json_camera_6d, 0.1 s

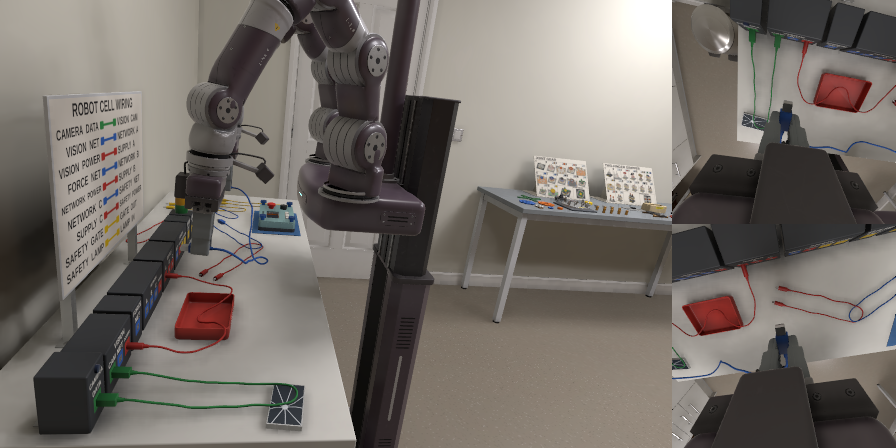R -286 -101 1102, -12 95 29, -14 -31 94, 15. L -222 34 700, -18 94 29, -14 -31 94, 15. Base. Camera 1322, 12 -95 -29
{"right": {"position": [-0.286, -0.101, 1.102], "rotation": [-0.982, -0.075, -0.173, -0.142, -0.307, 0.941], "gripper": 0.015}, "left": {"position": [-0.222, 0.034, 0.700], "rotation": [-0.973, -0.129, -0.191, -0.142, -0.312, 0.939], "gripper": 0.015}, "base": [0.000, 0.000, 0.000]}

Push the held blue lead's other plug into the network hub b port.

{"right": {"position": [-0.288, -0.090, 1.096], "rotation": [-0.982, -0.074, -0.173, -0.142, -0.306, 0.941], "gripper": 0.000}, "left": {"position": [-0.227, 0.041, 0.709], "rotation": [-0.973, -0.129, -0.190, -0.142, -0.311, 0.940], "gripper": 0.000}, "base": [0.000, 0.000, 0.000]}
